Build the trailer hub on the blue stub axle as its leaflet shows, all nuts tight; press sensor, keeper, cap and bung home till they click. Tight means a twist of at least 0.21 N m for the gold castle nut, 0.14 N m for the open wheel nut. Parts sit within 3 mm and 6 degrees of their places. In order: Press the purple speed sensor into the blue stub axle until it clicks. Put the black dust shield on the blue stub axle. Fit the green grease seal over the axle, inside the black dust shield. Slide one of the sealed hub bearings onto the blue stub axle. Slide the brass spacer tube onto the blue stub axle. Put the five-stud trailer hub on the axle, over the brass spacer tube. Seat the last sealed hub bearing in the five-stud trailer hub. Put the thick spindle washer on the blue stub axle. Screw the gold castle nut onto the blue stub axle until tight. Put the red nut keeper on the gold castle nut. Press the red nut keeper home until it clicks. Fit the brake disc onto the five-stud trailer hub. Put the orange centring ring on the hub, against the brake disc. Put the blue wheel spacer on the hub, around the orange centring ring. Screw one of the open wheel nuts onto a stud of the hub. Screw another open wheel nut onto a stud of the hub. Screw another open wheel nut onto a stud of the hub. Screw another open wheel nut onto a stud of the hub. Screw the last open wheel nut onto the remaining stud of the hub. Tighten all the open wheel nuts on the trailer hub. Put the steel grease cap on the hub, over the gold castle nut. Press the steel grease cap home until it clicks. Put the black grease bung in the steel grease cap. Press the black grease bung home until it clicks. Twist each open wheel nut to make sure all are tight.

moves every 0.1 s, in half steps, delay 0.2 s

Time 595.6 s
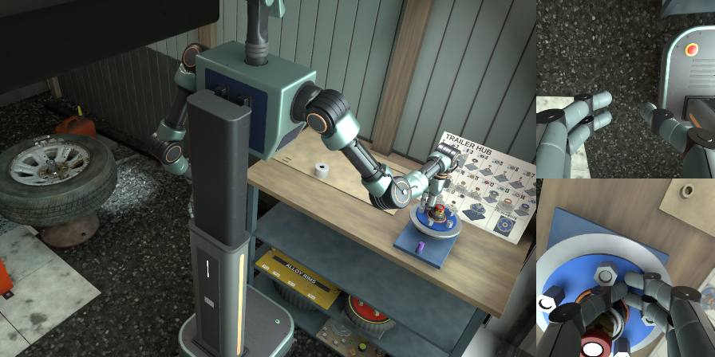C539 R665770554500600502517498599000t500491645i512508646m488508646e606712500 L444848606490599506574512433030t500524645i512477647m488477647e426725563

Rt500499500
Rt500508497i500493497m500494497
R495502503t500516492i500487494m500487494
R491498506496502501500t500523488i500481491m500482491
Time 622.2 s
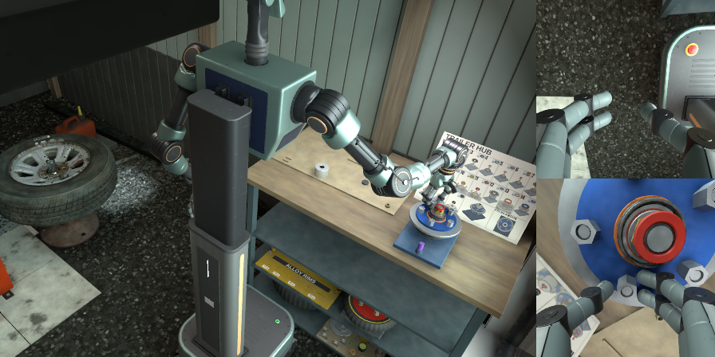C539 R673769559501600500408501461024t500479646i512520646m488520646e609711512 L444848606489599506574512433030t500524645i512477647m488477647e426725563

R500494500498498502500i500490500m500490500
Rt500505500i500495500m500494500
R500498500500500500500t500504500i500500499m500496500
R498498500t500504500i500501499m500496500
Rt500505498i500494498m500495498
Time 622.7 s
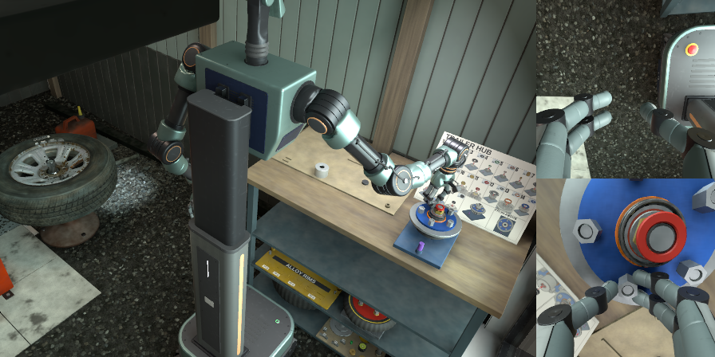C539 R674769559499600500408499460013t500484645i512515647m488514646e609710513 L444848606489599506574512433030t500524645i512477647m488477647e426725563

Rt500518491i500482494m500485494
Rt500530481i500473487m500477487
Rt500532479i500470485m500476487
Rt500528483i500474488m500481490
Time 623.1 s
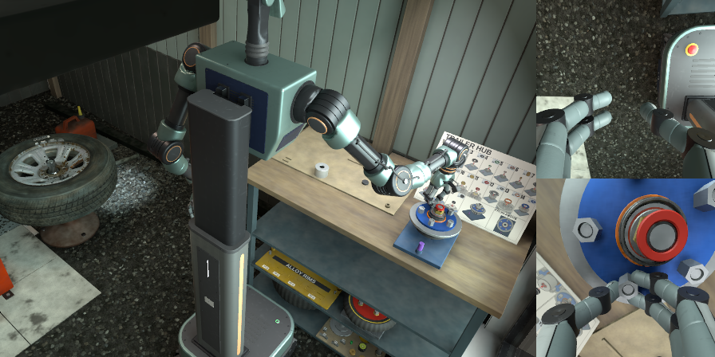C539 R673769560500600500408500461006t500488644i512513646m488508645e609710513 L444848606489599506574512433030t500524645i512477647m488477647e426725563

Rt500523487i500478490m500485492
hold
R499498496t500522487i500476488m500484492
Rt500520489i500478490m500486493
Rt500521488i500477489m500485493
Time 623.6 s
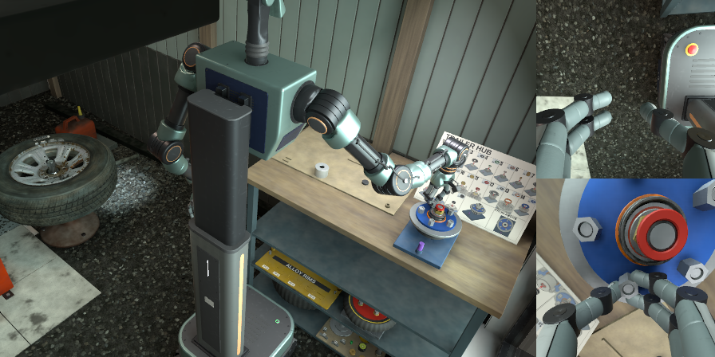C539 R673769560499600500408499461003t500490643i512513647m488507645e609710513 L444848606489599506574512433030t500524645i512477647m488477647e426725563

Rt500523486i500475487m500484491
Rt500526484i500473485m500482490
Ri500472485m500481490
R499498494t500514493i500485494m500490496
Rt500501500i500499500m500499500
R498498492t500499500i500501500m500501500
Rt500498500i500503500m500503500
hold
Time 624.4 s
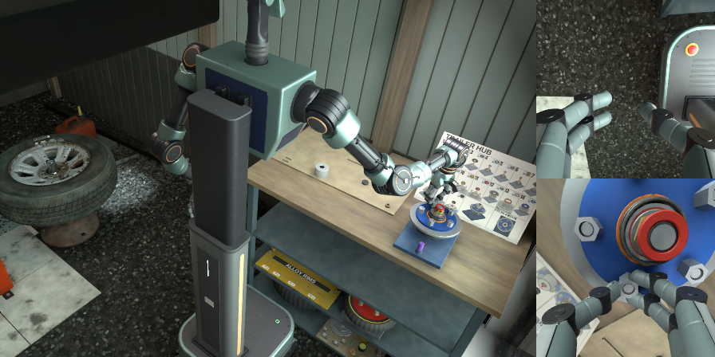C539 R674769559499600500408499461004t500489644i512514647m488507645e609710513 L444849606489599506574512433030t500524645i512477647m488477647e426725563

R499498496
Rt500500499
Rt500498501i500498499m500502501
Rt500511496i500488496m500491497
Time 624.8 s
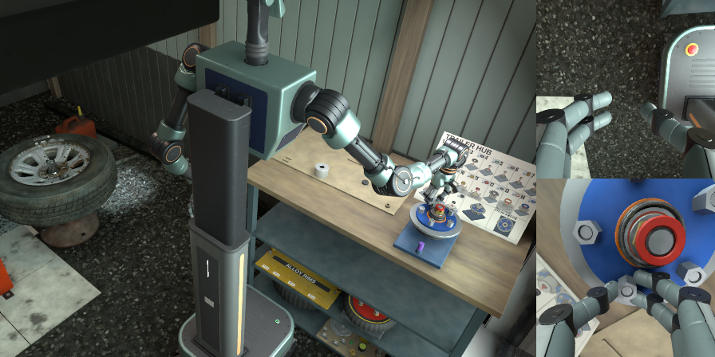C539 R674769559500600500408500461010t500486644i512517647m488511645e609710512 L444848606489599506574512433030t500524645i512477647m488477647e426725563

Rt500522489i500479491m500483492
Rt500517492i500486494m500486494
Rt500517492m500485494
R498498498t500520489i500486494m500482492
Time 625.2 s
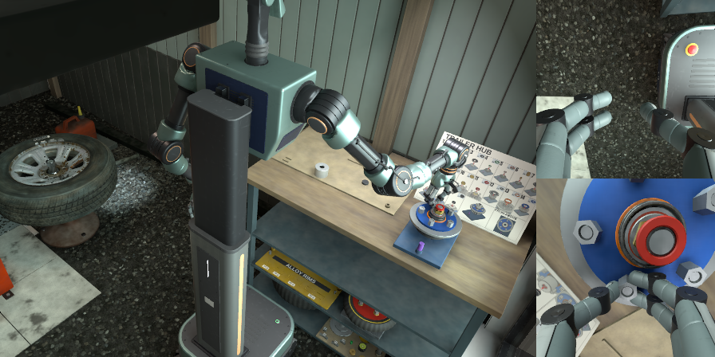C539 R674769559500600500408500461006t500488644i512511645m488511646e609710512 L444848606489599506574512433030t500524645i512477647m488477647e426725563

Rt500522488i500484493m500481491
Rt500523487i500483492m500480490
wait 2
R500498498500516500500t500526484i500479489m500477488
R500498498500530498500t500529481i500476487m500475486
R500498498500538498500t500530480i500475487m500473485
R498498498500538498500
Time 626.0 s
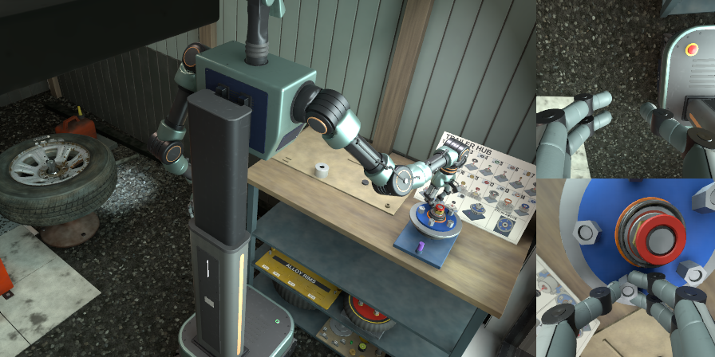C539 R674769559499600500407499464004t500489643i512511645m488511646e610710513 L444848606489599506574512433030t500524645i512477647m488477647e426725563

R498498498502540498500
R498498498502540498500m500471484
R498498498502540498500
R498498498502540498500
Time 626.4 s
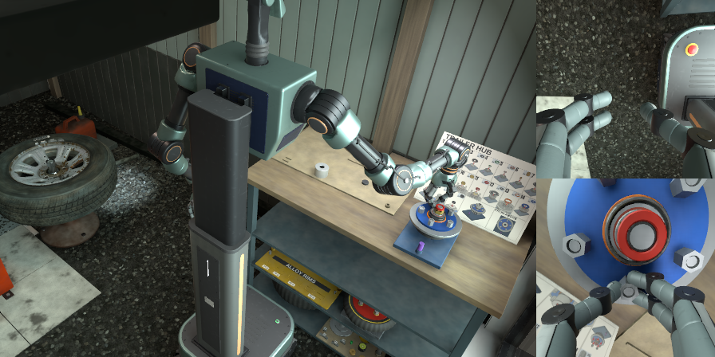C539 R674769558499600499400499490004t500490643i512509645m488512646e610710513 L444848606489599506574512433030t500524645i512477647m488477647e426725563

R498498500502540498500i500479488m500469482
R498498500500538498500t500528483m500466482
R496498501500536498500t500526484i500491495m500467482
R496498501500532498500
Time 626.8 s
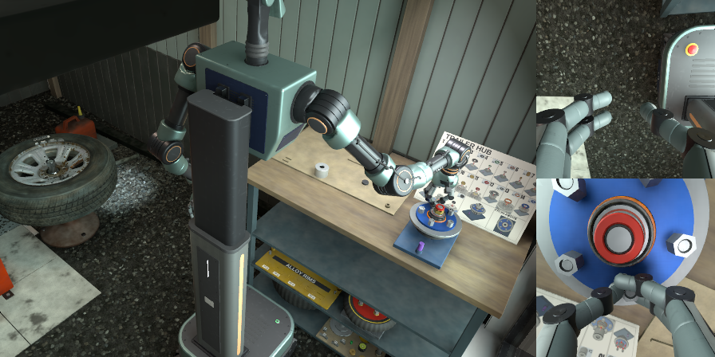C539 R674769558499600500402499518000t500491642i512497640m488515647e610710512 L444848606489599506574512433030t500524645i512477647m488477647e426725563

R496498501500522498500t500525485i500495497m500466482
Rt500523487i500498499m500467483
Rt500522488i500499500
Rt500519490i500501501m500471486
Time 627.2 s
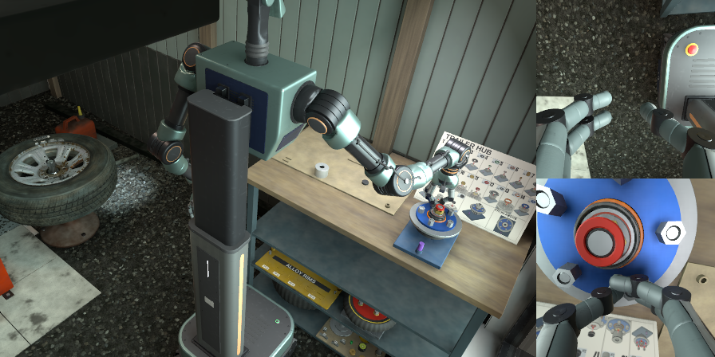C539 R675769558500600500408500539000t500491643i512493638m488516648e610710512 L444848606489599506574512433030t500524645i512477647m488477647e426725563

Rt500514493m500479491
R496490501t500505498m500492498
R496480499t500499500i500501500m500501500
R498470498t500498500i500502500
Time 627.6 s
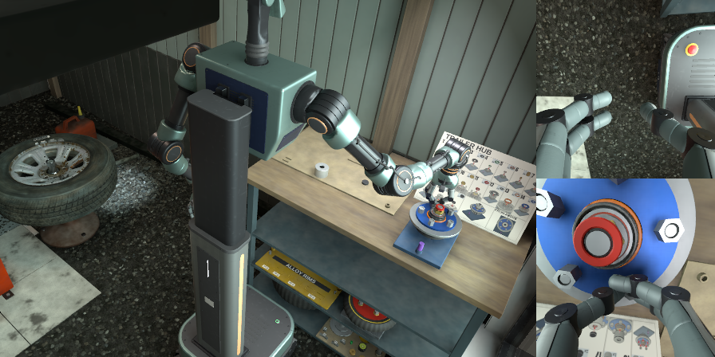C539 R675769558500600500408500540000t500492643i512492637m488515648e610710512 L444848606489599506574512433030t500524645i512477647m488477647e426725563

R498466498i500503501
R498478498i500506502
Rt500497501i500513505m500499499
Rt500495502i500516507m500498499
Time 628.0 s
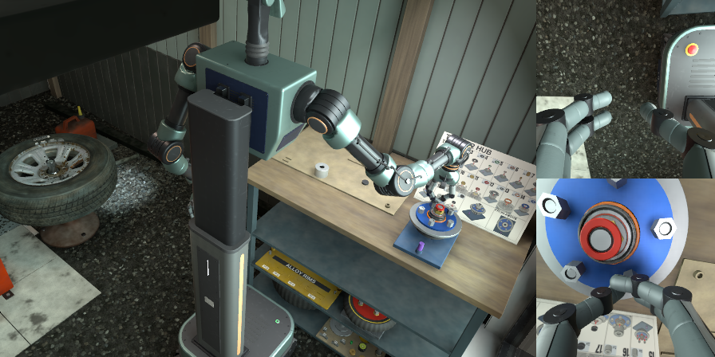C539 R674764558500600500408500540000t500491643i512493638m488516648e610709511 L444848606489599506574512433030t500524645i512477647m488477647e426725563

Rt500494502i500516507
Rt500497502
Rt500498501i500505502
R498488498t500490501i500512502m500508500
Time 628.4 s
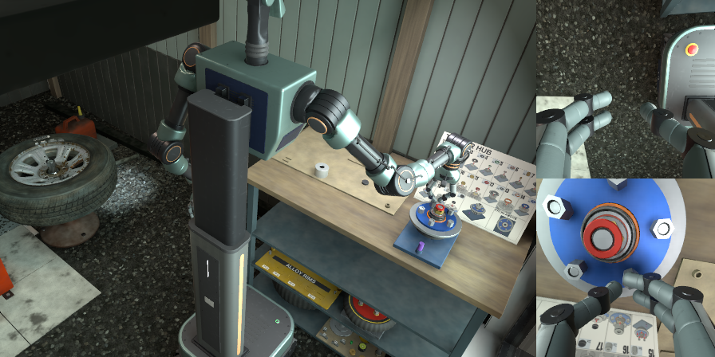C539 R674764558500600500408500540007t500487644i512508644m488515647e611709511 L444848606489599506574512433030t500524645i512477647m488477647e426725563

R498474498i500511501
R498466498m500507500
R498464498
R498472498502500502500
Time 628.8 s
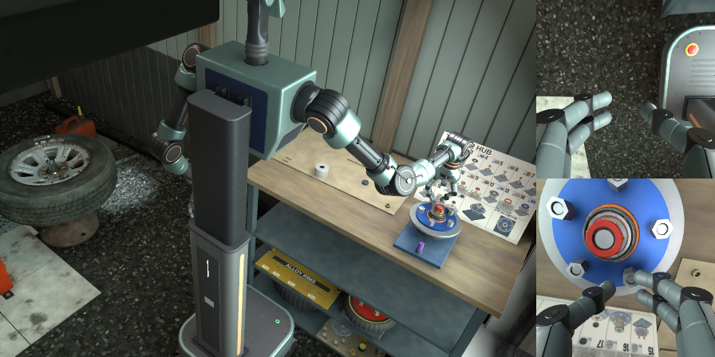C539 R674761558500600500408500540024t500479646i512519647m488520647e611708510 L444848606489599506574512433030t500524645i512477647m488477647e426725563

R498484498
hold
hold
hold
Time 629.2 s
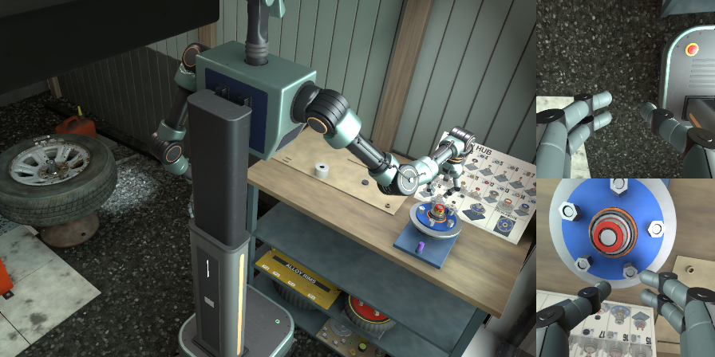C539 R674756558499600501408499540030t500476646i512523646m488523647e612707509 L444848606489599506574512433030t500524645i512477647m488477647e426725563

hold
hold
R496498501
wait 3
R498500498500482502500t500502500i500499500m500498500
R496504501498464502500t500505499i500497500m500496499
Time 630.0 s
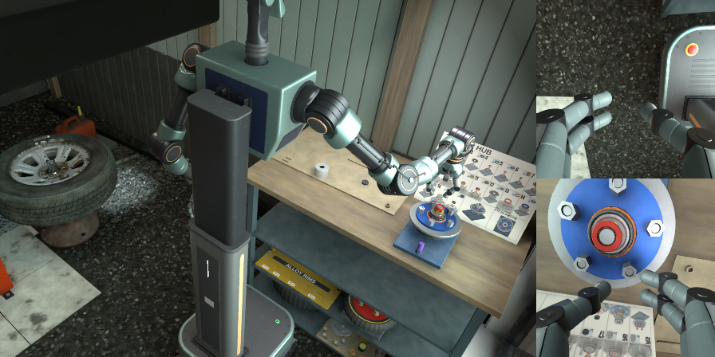C539 R674756558499600501408499540030t500476646i512523646m488523647e612707509 L444848606489599506574512433030t500524645i512477647m488477647e426725563

R496508501499448504500t500502500i500499500m500498500
R497510503499440506500t500505499i500496499m500496499
R497512503501436506500t500500501i500499500m500500501
R495512503501438506500t500499500m500501500
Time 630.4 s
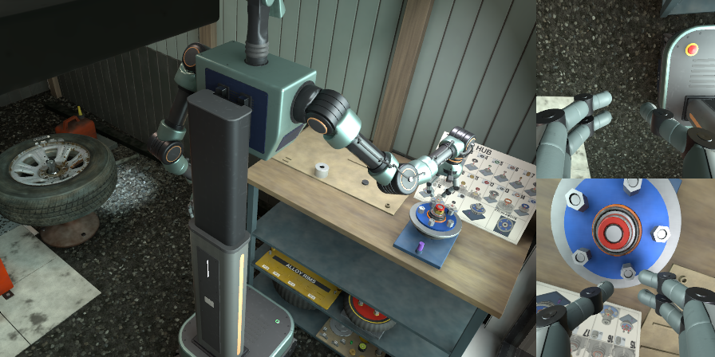C539 R674758559497600500402497518025t500479645i512521646m488520646e612707511 L444848606489599506574512433030t500524645i512477647m488477647e426725563

R494514501499440506500m500501500
R496520501499446504500t500499500
R496532501500466502500
R498542500500486500500
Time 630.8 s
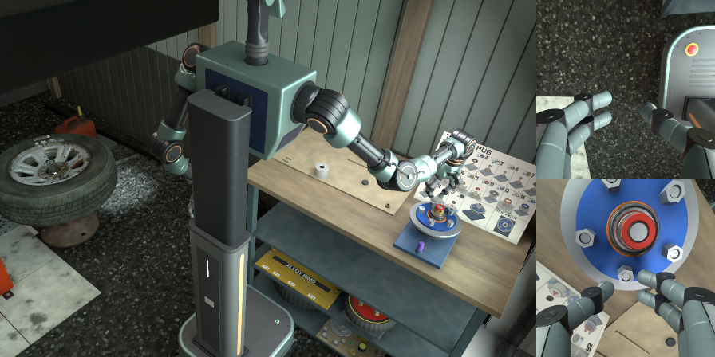C539 R674761559493600498404492473024t500479645i512520646m488520647e612707515 L444848606489599506574512433030t500524645i512477647m488477647e426725563

R498530498500498500500
hold
hold
hold
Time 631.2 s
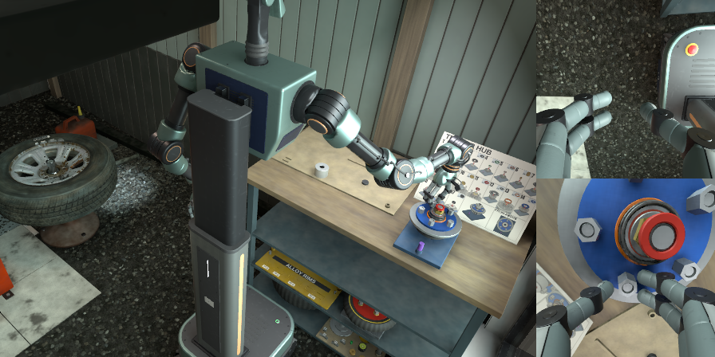C539 R673768559492600496409491459024t500479646i512520646m488520646e611708518 L444848606489599506574512433030t500524645i512477647m488477647e426725563

Rt500505500i500495500m500495500
R500496498
Rt500505500
Rt500505500i500495500m500495500
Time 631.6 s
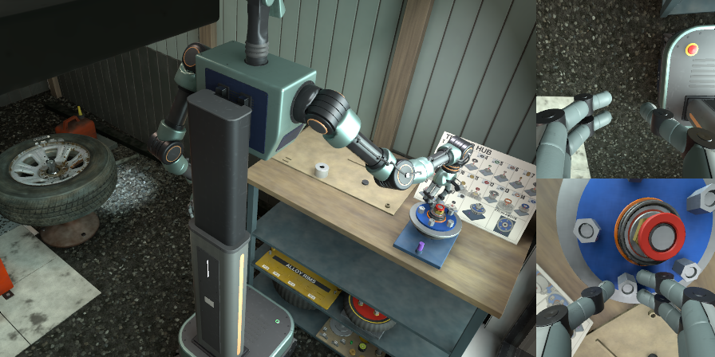C539 R673768559492600496409491459020t500481646i512518646m488518646e611708518 L444848606489599506574512433030t500524645i512477647m488477647e426725563

R496498499500504500500t500505500i500495500m500495500
R494498499500508500500t500505500i500495500m500495500
R491498498500514500500t500500499i500495500m500501500
R489498498500520500500t500499500i500495500m500502500
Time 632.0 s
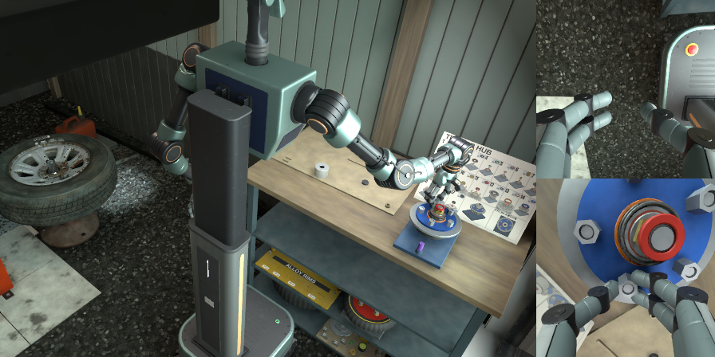C539 R673768559492600497409491461009t500486646i512513647m488513647e612708518 L444848606489599506574512433030t500524645i512477647m488477647e426725563

R485498497500522500500i500495500
R485498497500522500500i500495500
R485498495500524500500t500505498i500498499m500498499
R485500495500524500500t500512495i500496497m500494498
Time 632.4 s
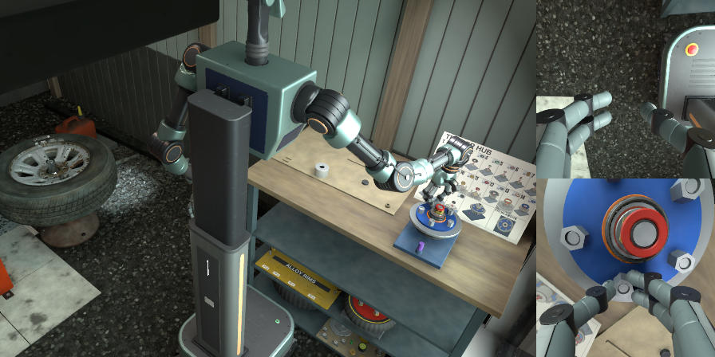C539 R672768559492600498404491473012t500482647i512509647m488514647e611709516 L444848606489599506574512433030t500524645i512477647m488477647e426725563

R487500495t500517493i500493496m500492497
Rm500493498
Rt500514495i500492497
Rt500511496
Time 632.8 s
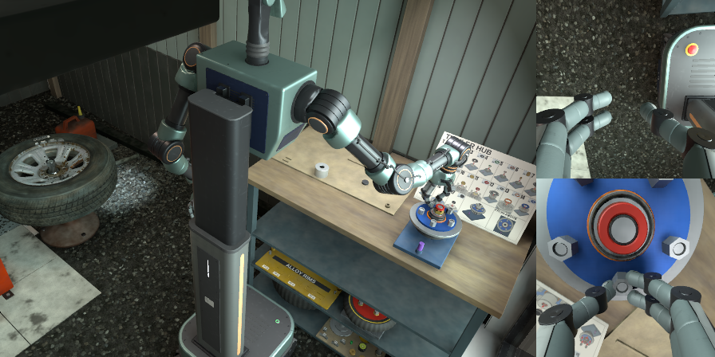C539 R670768559492600499401492485006t500485645i512508646m488508644e610710513 L444848606489599506574512433030t500524645i512477647m488477647e426725563

R494502491498502500500
hold
hold
Rt500505498i500495498
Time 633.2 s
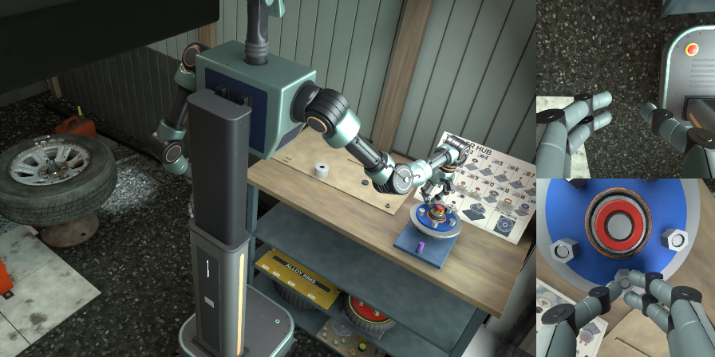C539 R670767560492600499401492486003t500488645i512510647m488505644e610710513 L444849606490599506574512433030t500524645i512477647m488477647e426725563

Rt500501500i500499500
Rt500499500i500501500m500502500
Rt500498499i500502499m500504500
Rt500497499i500504499m500505500
Rt500495500i500508500m500510502
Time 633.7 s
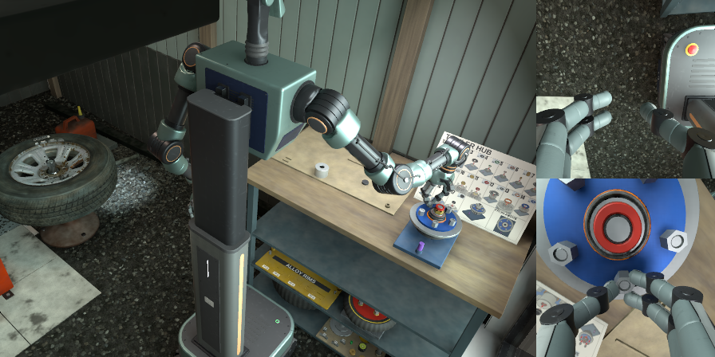C539 R670768559492600499401492486006t500485645i512512648m488505644e610710513 L444849606490599506574512433030t500524645i512477647m488477647e426725563

Rt500494500m500511502
Rt500495501i500504500m500509502
Rt500500501
Rm500502501
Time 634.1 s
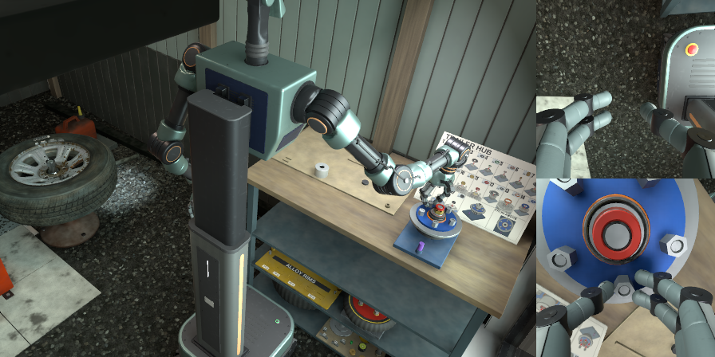C539 R670768558492600499401491486021t500479645i512519647m488516645e610710513 L444848606489599506574512433030t500524645i512477647m488477647e426725563

R502498502502496498500t500502500
R509498502501492494500
R513500501502488491500
R511502502504484489500
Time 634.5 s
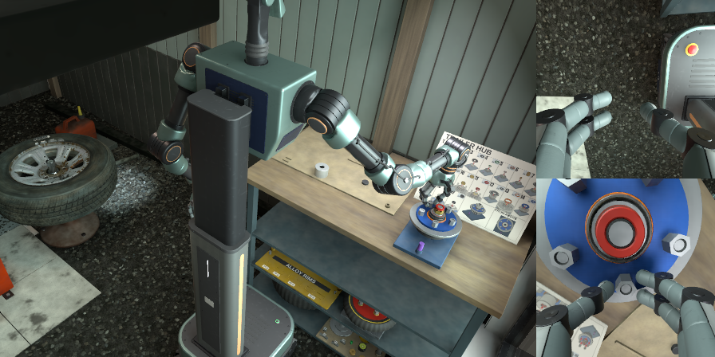C539 R670768559493600499402493484022t500480646i512519647m488519646e610710513 L444848606489599506574512433030t500524645i512477647m488477647e426725563

R508500500504482489500
R510500498501484494500i500497499
R508500498500488498500
R506498499500490500500
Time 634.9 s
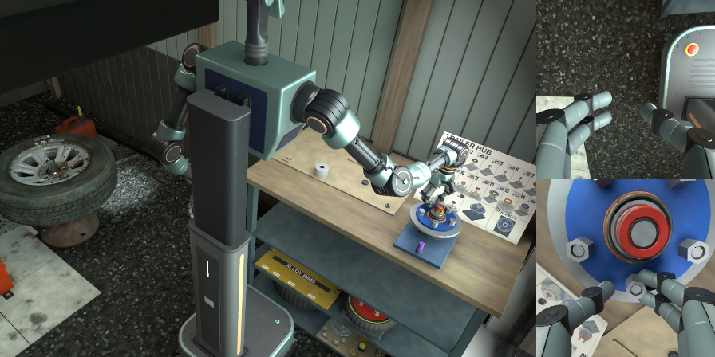C539 R673769559500600500404500473024t500480646i512521647m488520647e609710512 L444848606490599506574512433030t500524645i512477647m488477647e426725563

Rm500497499
R503498497i500496499m500496499
R503498497500500498500i500495499
Rm500495499
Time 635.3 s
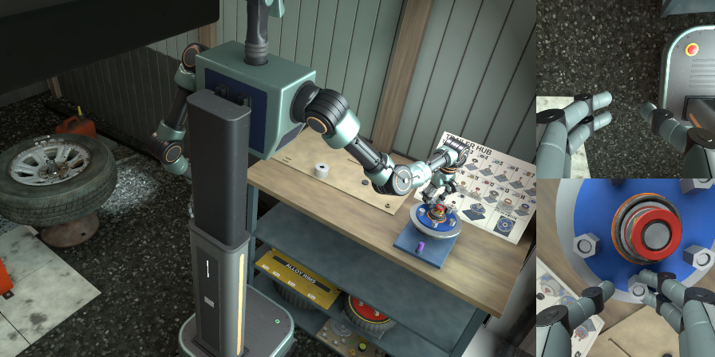C539 R674769559499600500405499467025t500480645i512522647m488522647e610710513 L444849606490599506574512433030t500524645i512477647m488477647e426725563

Rt500501500i500496499m500496499
R500498498500498500500t500505500i500499499m500498499
R500498498500494500500m500499500
R500498498500492500500t500505500
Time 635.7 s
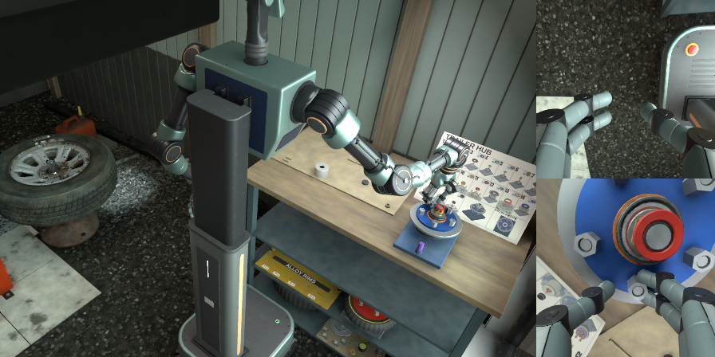C539 R674769559500600500406500467023t500480645i512520647m488521647e610710513 L444848606490599506574512433030t500524645i512477647m488477647e426725563

Rt500505500i500499500
Rt500504498i500497499m500495498
Rt500515493i500487496m500485495
Rt500525485i500477491m500475490
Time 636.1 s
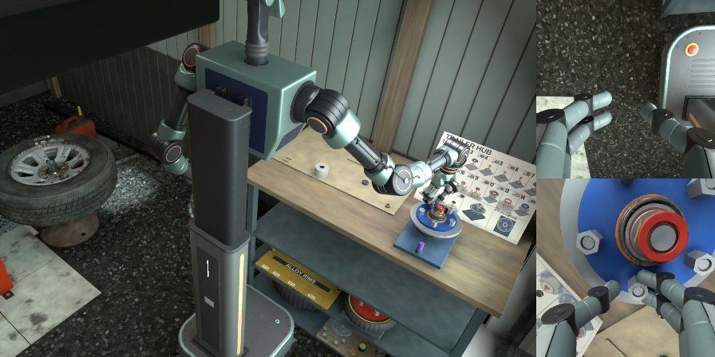C539 R674769559500600500407500463017t500487645i512520646m488522647e610710513 L444848606489599506574512433030t500524645i512477647m488477647e426725563

Rt500528480i500473487m500471486
Rt500523484i500478489m500475488
Rt500525483i500475488m500472487
Rt500526482i500473487m500470486
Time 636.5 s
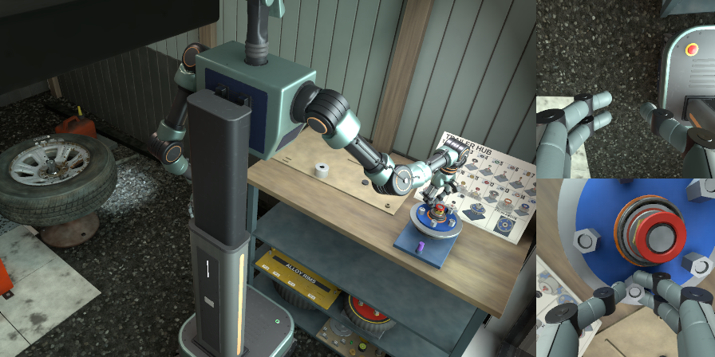C539 R674769559499600500407499463006t500494642i512516645m488518646e610710513 L444848606489599506574512433030t500524645i512477647m488477647e426725563

Ri500475488
Rm500471486
R502496500502502498500
R506498499501504496500t500522486i500477489m500474488
R510498498501504496500t500525483i500474487m500471485
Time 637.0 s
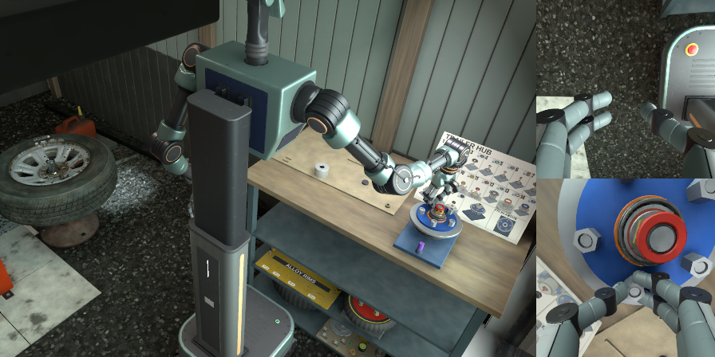C539 R674769559499600500407498464004t500495641i512515645m488518646e610710513 L444848606489599506574512433030t500524645i512477647m488477647e426725563

R514498497502506498500
R516498497502506498500
R513498495m500471486
R511498496
